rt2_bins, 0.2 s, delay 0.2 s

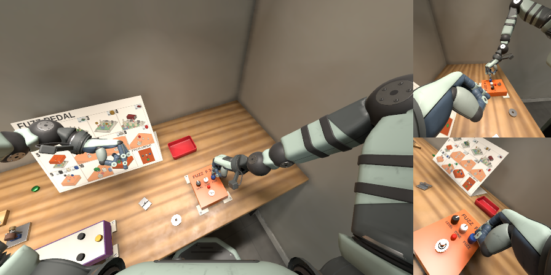R 394 -30 84, -17 31 -94, 79 61 6, 0, tips 20 39 69, 14 45 106, 5 37 64, -9 34 57. L 350 241 230, -55 -51 -66, -67 75 -2, 0, tips 18 -37 67, 15 -40 104, 5 -36 62, -9 -34 56. Base. Head 0 52. Camera 130 1 645, 62 0 -78, 0 -100 0

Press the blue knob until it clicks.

0 129 128 123 128 128 128 255 128 128 128 128 128 128 128 128 128 128 128 128 128 128 128 128 128 128 255 128 128 128 128 128 128 128 128 128 128 128 128 128 128 128 128 128
